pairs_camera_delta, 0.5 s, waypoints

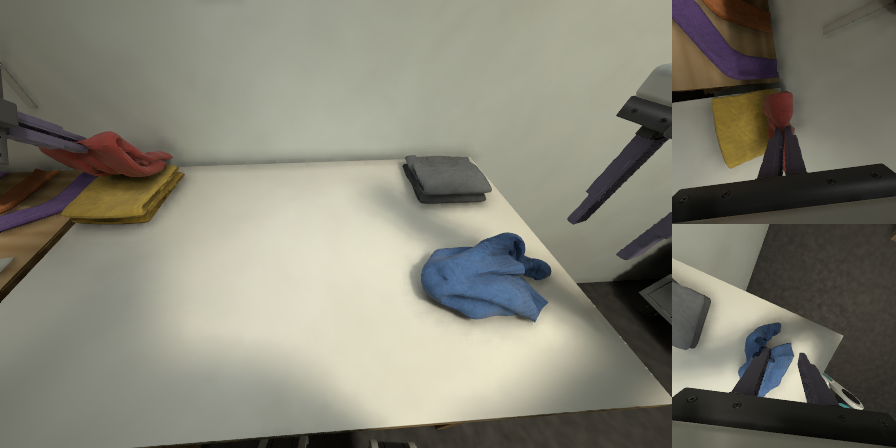R 335 8 305, 0 70 71, 32 68 -66, 51. L -480 -148 454, -5 -3 100, -4 -100 -3, 5. Base. Head 3 46. Camera 376, 0 -70 -72

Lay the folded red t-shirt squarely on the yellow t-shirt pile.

R: position x=+0 y=+0 z=+0 | L: position x=+3 y=+60 z=+1 rotation rx=+1.1 ry=-0.1 rz=+0.1 grip=-5 | base forward=+0 left=+0 turn_left=+0.0
